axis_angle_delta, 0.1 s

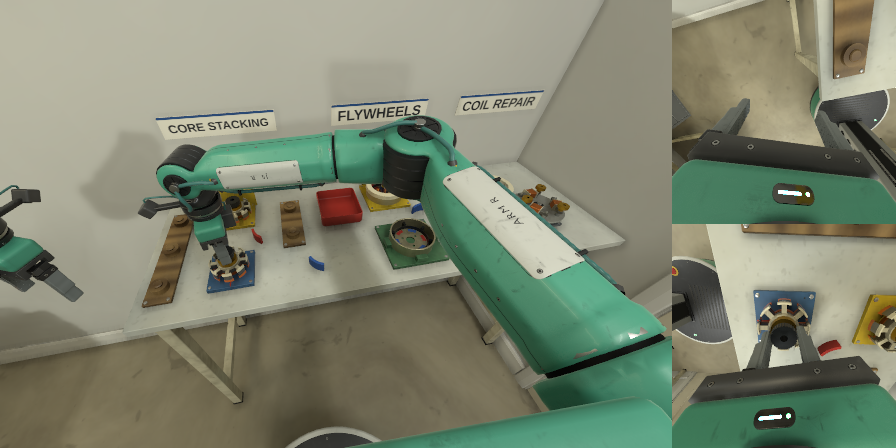R 542 189 875, 0 0 -100, 96 27 0, 37. L 462 475 911, 0 0 -100, -32 -95 0, 97. Base. Camera 136 -8 1322, 72 -10 -69, -13 -99 0

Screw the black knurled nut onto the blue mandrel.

right position: 0.0 -0.1 -0.1; rotation: 0.00 0.04 -1.00 12.4; gripper: 5.2
left position: 0.0 0.0 0.0
base: 0.0 0.0 0.0
